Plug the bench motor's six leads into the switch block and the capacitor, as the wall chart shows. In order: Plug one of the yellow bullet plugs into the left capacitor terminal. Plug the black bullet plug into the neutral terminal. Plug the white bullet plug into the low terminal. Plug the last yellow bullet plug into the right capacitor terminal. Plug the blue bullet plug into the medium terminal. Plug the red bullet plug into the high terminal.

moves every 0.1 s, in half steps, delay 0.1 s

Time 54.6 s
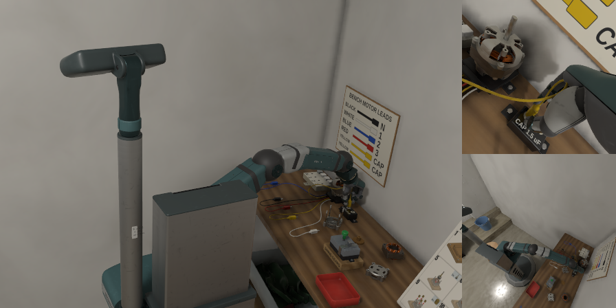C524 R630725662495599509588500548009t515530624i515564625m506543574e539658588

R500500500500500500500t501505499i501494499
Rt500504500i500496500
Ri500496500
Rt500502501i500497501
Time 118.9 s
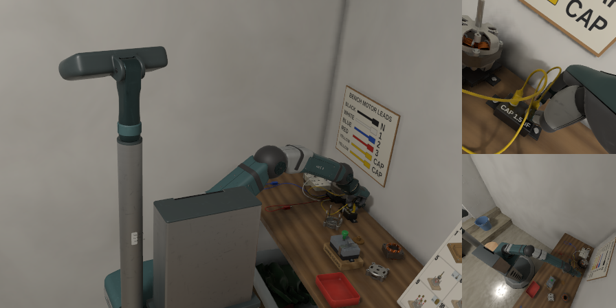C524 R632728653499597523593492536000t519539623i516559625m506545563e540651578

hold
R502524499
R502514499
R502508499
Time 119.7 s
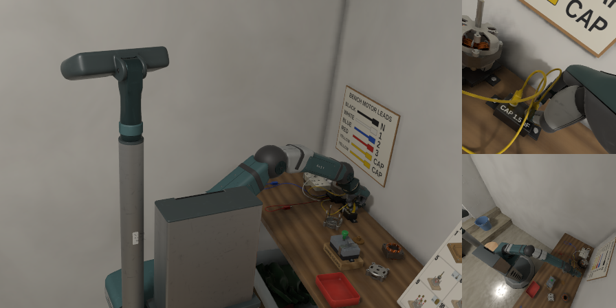C524 R632727653498598522593494537000t518538623i516559625m506545563e540651578

R499496498
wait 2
Rt500523489i504475488m500499501
R500498500t498511496i502486495m500498504
Rt497497500i499499499m500499506
Rt497492501i499504500m500499506
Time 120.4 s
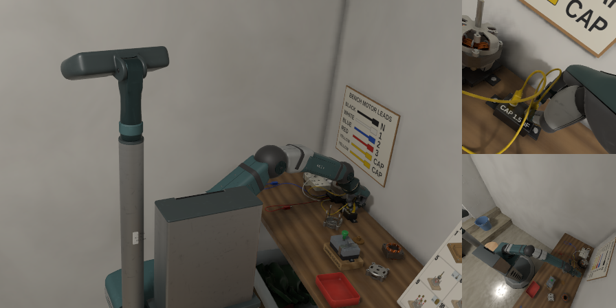C524 R632727653498598522593494537000t518538623i517559625m506544565e540651578

R499500498t497492501i499505500m500500505
Rt497493501i499504501m500500502
R499496498t499498501i499502501m500500502
R501474496m500500502
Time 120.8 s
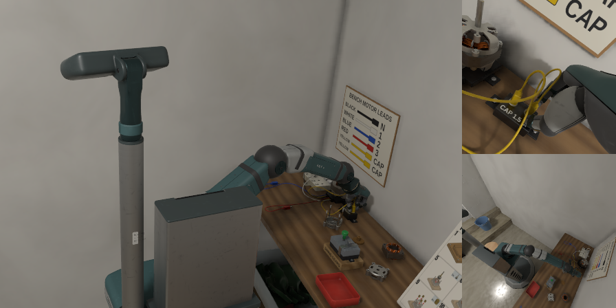C524 R632727653498598521593494537009t515529624i515564625m506544570e539651578

R499450490t500497500i500503500
R491434484499498496500m500500502
R476430482494490494500m500500502
R447440491487476485500m500500502
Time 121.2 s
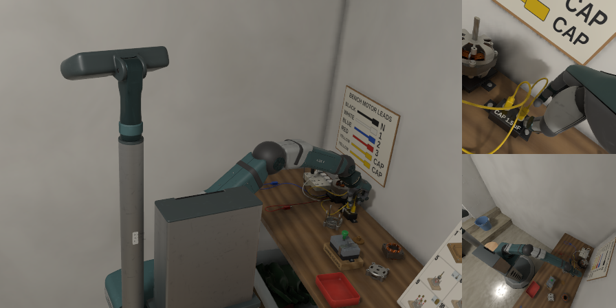C524 R631716650499598521592493538013t514527625i515567626m506543573e535643575

R423458509483462478500t501499500
R413484543481452472500
R414506574480446468500
R415518591479444467500
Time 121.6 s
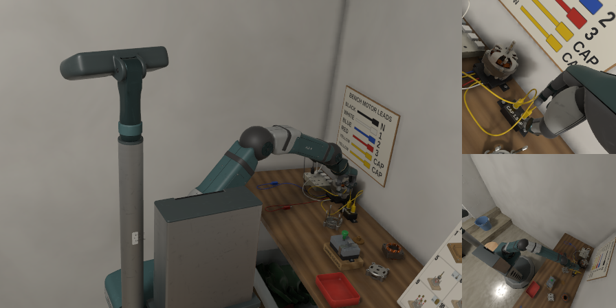C524 R615709655513599510574484565014t515526624i515567626m507543574e525634575

R411518594479444467500
R411518594481444466500
R409520594483446463500
R409522594485446463500
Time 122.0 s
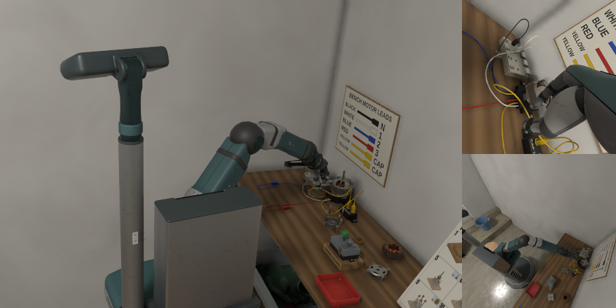C524 R598713674536593505536481591014t515526624i515567626m507543574e519635583

R409522592484446461500
R409522592485448458500
R411522592487450458500
R419520583490456461500
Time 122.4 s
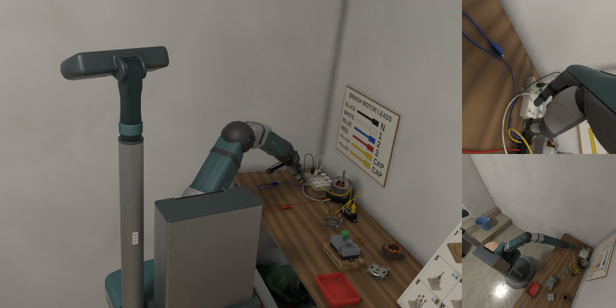C524 R580717695559580513492489599014t515526624i515567626m507543574e513639592

R429518570494464466500
R447514552494472475500
R463508536497482482500
R479504519500490492500
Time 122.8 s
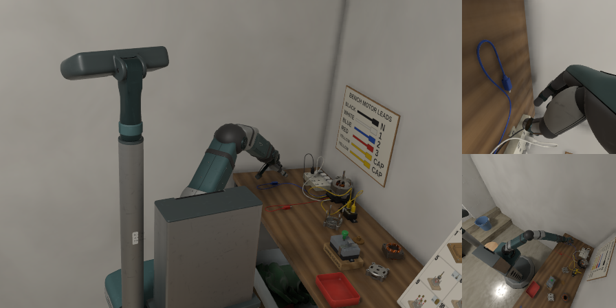C524 R568720709571566526466499594014t515526624i515567626m507543574e509644598

hold
hold
hold
R492518502
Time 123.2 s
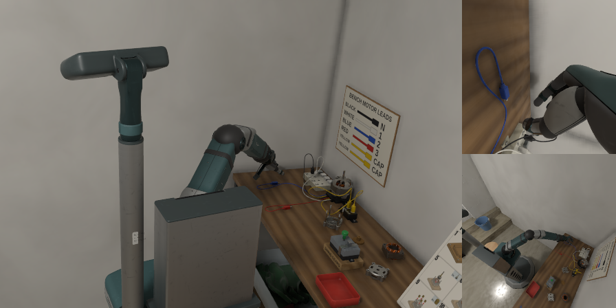C524 R566720710572564528464500593014t515526624i515567626m507543574e509644598

R485536507500498500500
R482550510500496500500
R481552508
R487544504500498500500
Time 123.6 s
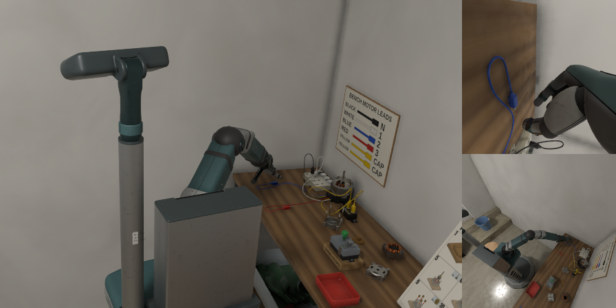C524 R563728712571564529462500593014t515526624i515567626m507543574e509648601

R494532502
R498518501
hold
hold
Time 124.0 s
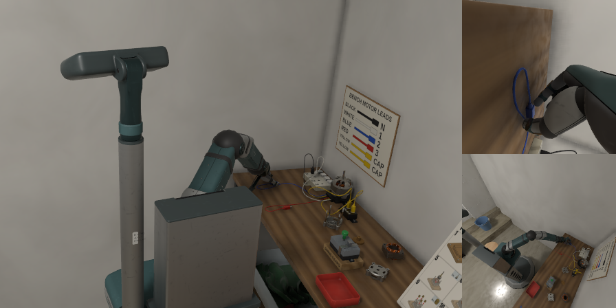C524 R562734712571564529462500592014t515526624i515567626m507543574e509650602

hold
R500500500t500503499i500497499
R501502502t500509498i501490498m500500498
R501504502t500503499i500496499m499500500
R500504500t500509498i501492498m500500498
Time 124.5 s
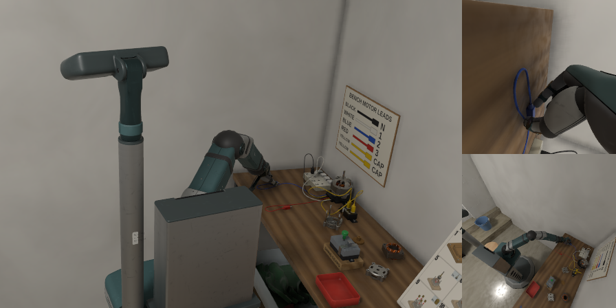C524 R562734713571564529462500592006t515531623i516561624m506543573e509651603

Rt500500501i500502501m500500501
Rt500502500i500497500
R500502500t501509497i501490497m500500498
Rt502517494i503481493m500500497
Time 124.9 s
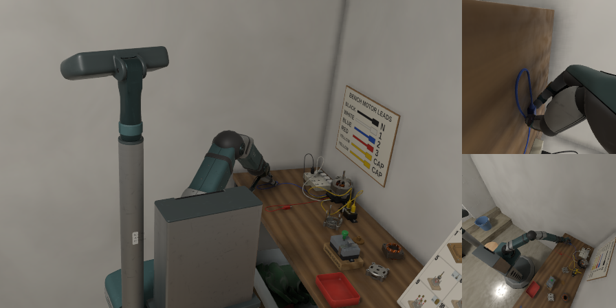C524 R562735712571564529462500592002t515534623i516558624m506543573e509651603

hold
R500500500m500500497
Rt502516495m500500497
Rm500500497
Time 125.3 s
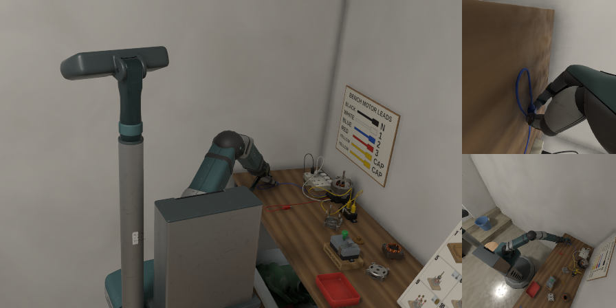C524 R562735712571564529462500592000t515535623i516557624m507544569e509651603

Ri503485494m500500497
hold
Rt502516494i503484494m500500497
R500498500501500502500
R503484497502506508500
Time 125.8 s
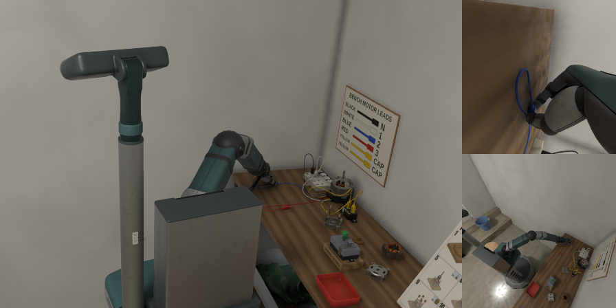C524 R562734712571564529462500592000t515536623i518557624m507544565e509651603

R508464491505512515500t502517494i501483493m500501498
R514448483509520524500
R522446475512528534500
R529456466515536542500
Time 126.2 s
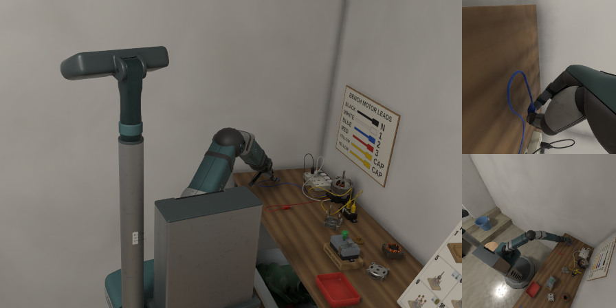C524 R564727710564572525473490596000t514536623i516557624m507545563e509645598

R532468461518540545500
R535476458518540545500
R535478456520542544500
R536480454520542544500
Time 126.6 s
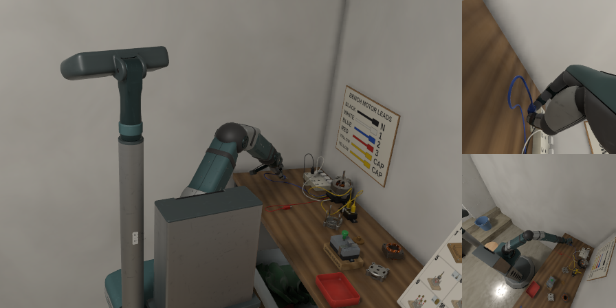C524 R570721701544588520508474596000t514536623i516557624m507545563e511639592

R537478455522542544500
R537480455521542542500
R536482454521542542500
R536482454523542541500
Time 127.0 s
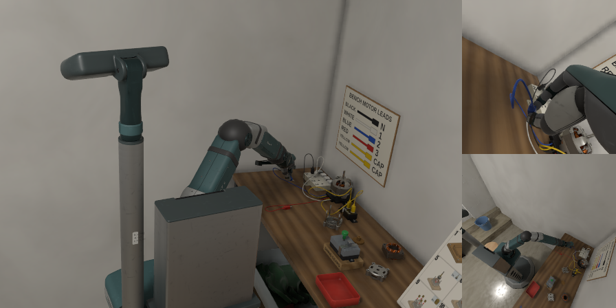C524 R576717691521595525546468583000t514536623i516557624m507545563e513634586

R536482454523544541500
R534482454524544539500
R534484452524542539500
R533484450524544539500
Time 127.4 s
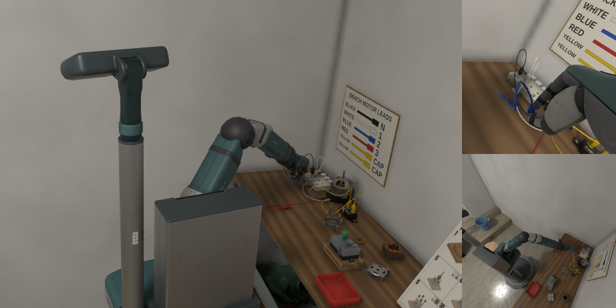C524 R583713682502592539578474556000t514536623i516557624m507545563e515630580

R534484452524544539500
R532484455525542534500
R529488458522538531500
R521490466518530524500
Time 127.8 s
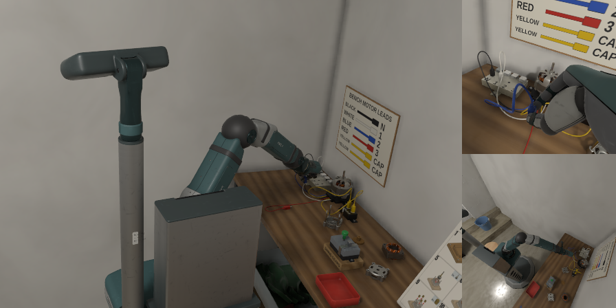C524 R589709673493582557596491525000t514536623i516557624m507545563e515627574

R516494476512520517500
R509496487507510508500
hold
R502498499500500500500
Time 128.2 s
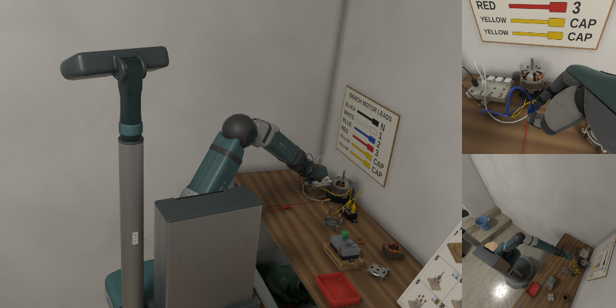C524 R591708669492576564599500512000t514536623i516557624m507545563e515626573

hold
R500500500
hold
B506500497
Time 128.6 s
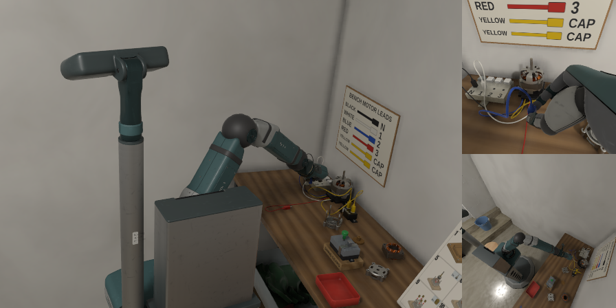C524 R592707669492577564599500512000t514536623i516557624m507545563e515626573

B518500491
B531500484
B542499478
B550499473
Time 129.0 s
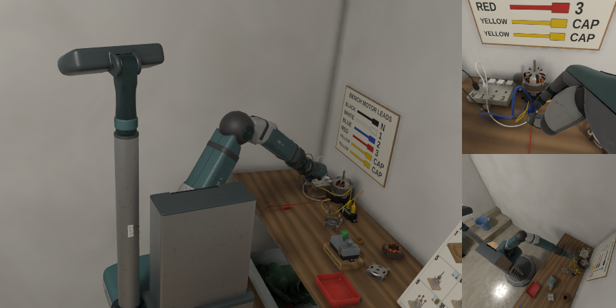C524 R593707675495577564600500508000t514536623i516557624m507545563e512626582

R502500499 B557498471
B562498469
B565498468
B564498469
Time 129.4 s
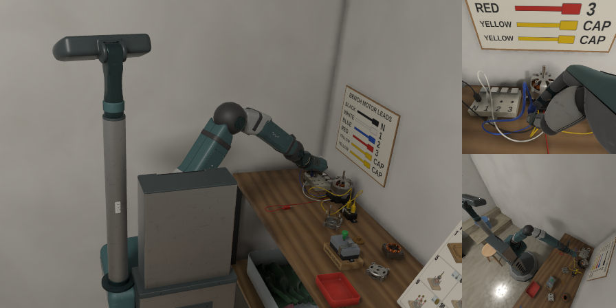C524 R596707688501577564600500498000t514536623i516557624m507545563e507626604

B560498470
B554499473
B546499478
B536499481
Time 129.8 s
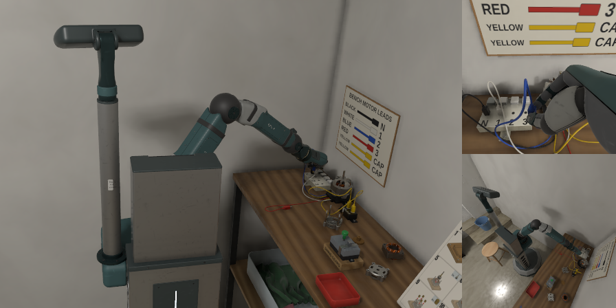C524 R600707701507577564599500490000t514536623i516557624m507545563e504626624

R500500500 B524499487
R499500498 B512500495
hold
hold
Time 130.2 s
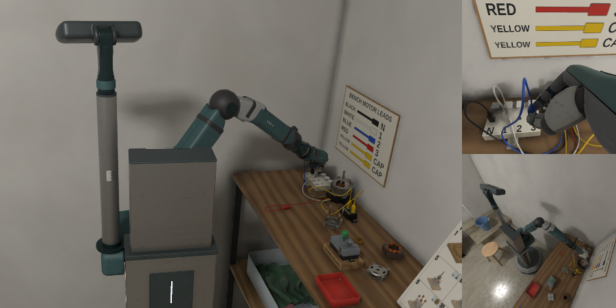C524 R601708704508577564599500488000t514536623i516557624m507545563e504626629

hold
hold
hold
hold
R510512512
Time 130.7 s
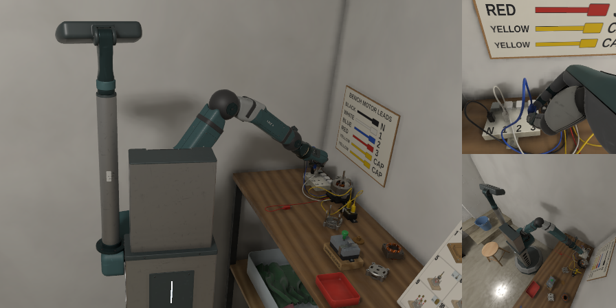C524 R601708704508577564599500488000t514536623i516557624m507545563e504626629

R520528525
R530540537502500499500
R534544542502500499500
R529544535502500499500
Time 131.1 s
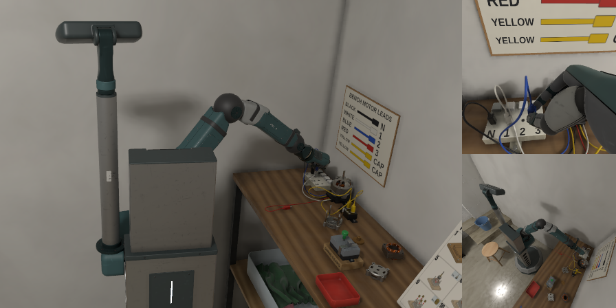C524 R606714710507576564599500488000t514536623i516557624m507545563e511634635

R520540525502500499500
R512532513
R506524506
R502514501
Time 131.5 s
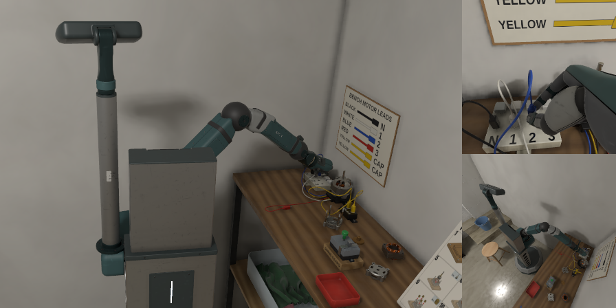C524 R610722715507576565599501489000t514536623i516557624m507545563e515640638

hold
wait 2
R500500500
R501502502
R501506502
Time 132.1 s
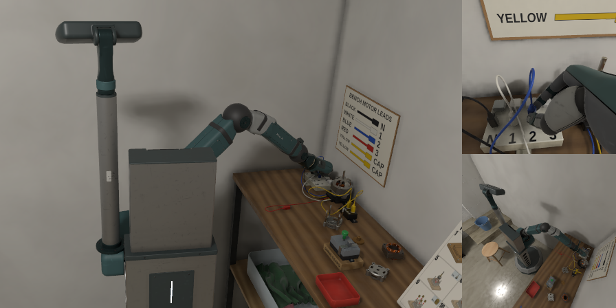C524 R610723715507575565599500489000t514536623i516557624m507545563e515640639

R498508501
R498510501
R498512501
R498514501
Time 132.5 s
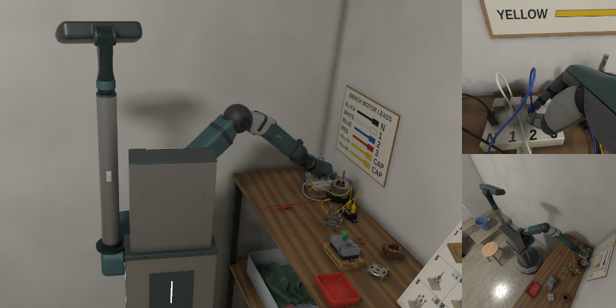C524 R610725715507575565599500489000t514536623i516557624m507545563e516641639

R498514501
R498514501
hold
R499510502
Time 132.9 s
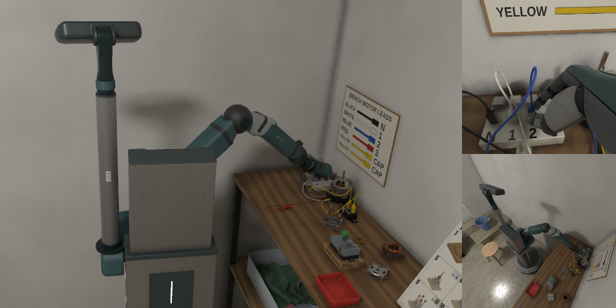C524 R610726715508575566599500489000t515536623i516557624m507545563e516641639

hold
R499510502496498501500
R501506502490494501500t502515495i503485494
R501504502482488501500t502514495i503486494
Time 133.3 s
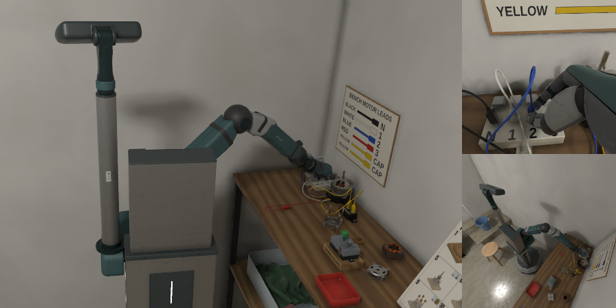C524 R610726715507576564599500490000t515536623i516557624m507545563e516641639

R501502504470480499500t502513496i503486495
R504502505463470495500i501487495
R504502505458464492500
R504502505457458490500i501488496
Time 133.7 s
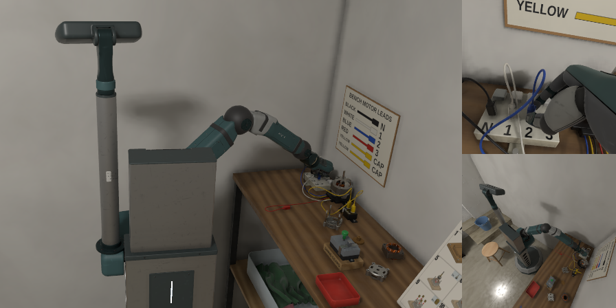C524 R610725715500589546600497507000t516535623i516557624m507545563e517644640

R502502506463460488500t500513496
R501504504471466488500
R501504502483478493500
R500504500493492498500t500513496i502486495
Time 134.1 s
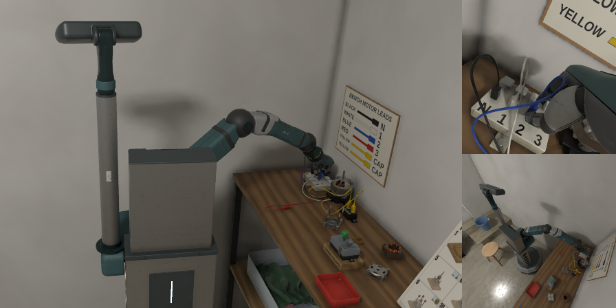C524 R611725715498597523594494534000t517536623i516557625m507545563e519646642

hold
hold
R498508501t501521492i504478491
R498512501t502527488i506473487
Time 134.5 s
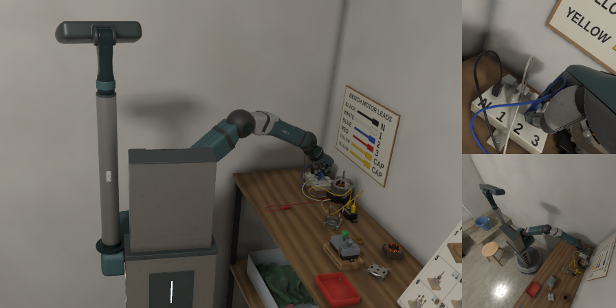C524 R611725715498598522593494535000t517536624i516557625m507545563e519646642

R498516499i506472486
R499522498t502528488
R500528500
R499532502
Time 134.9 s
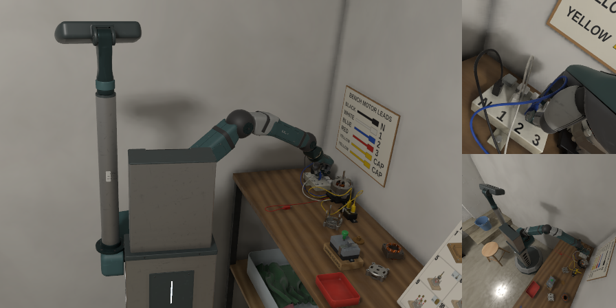C524 R611726715499597523593493535000t517537623i516557625m507545563e519647642

R497536503
R498532501
R498532501
hold
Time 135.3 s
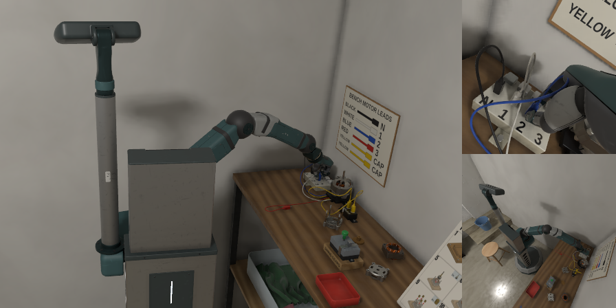C524 R611727715499597523593492535000t517537624i516557625m507545563e519647642

hold
R499522502
R499514502
R498508501
R498502501
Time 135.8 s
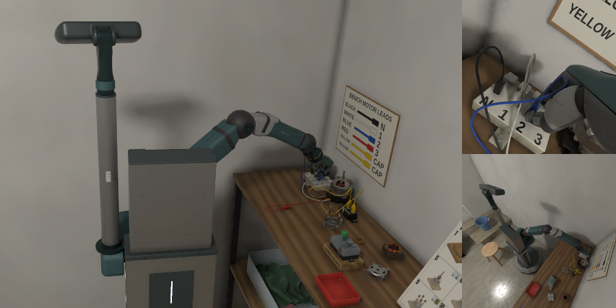C524 R611727715498597522593493535000t517537624i516557625m507545563e519647642

R498498501
R498496501t502528487i506471485
R498496501
R500496500
hold
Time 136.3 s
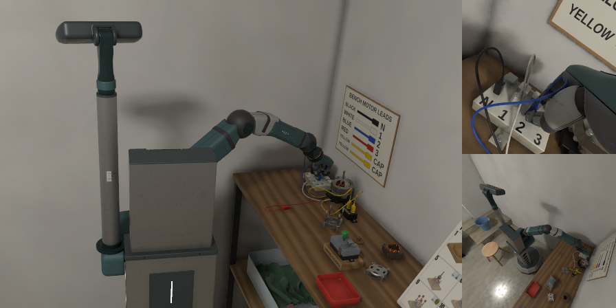C524 R611727716498598522593494536000t517537624i516557625m507545563e519647642

hold
Rt502526488i505474487
R500498500t500514495i502486494m500500502
Rt499499499i500501499m500499508
Rt498494500i499506500m500499510
Rt498494501i499506501
Rt498494501i499506501m499500505
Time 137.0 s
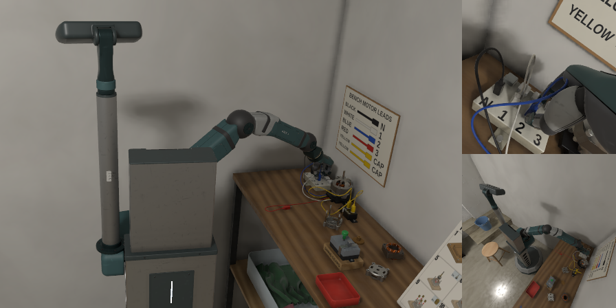C524 R611726716498598522593494536006t515532624i515562625m507543572e519647642

R499498498t500498500i500502500
R498480494
R499456490t500497500i500503500
R493436485497498497500t500496500
